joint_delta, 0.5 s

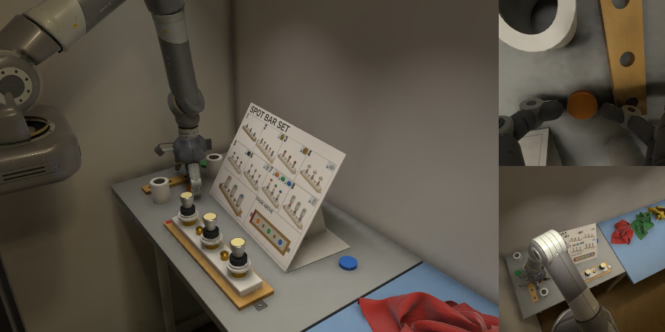R joints -14 53 10 113 -29 17 -37, 492 197 10, 1 4 -100, 23 97 4, 47, tips 0 -36 158, 30 121 160, 0 34 160, -30 122 159. Torso joints 868. Camera 76 -922 664, 43 78 -45, 87 -49 -2

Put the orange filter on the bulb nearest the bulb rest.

R499501499499500498501491t500506500i500503498m500493500r500501499
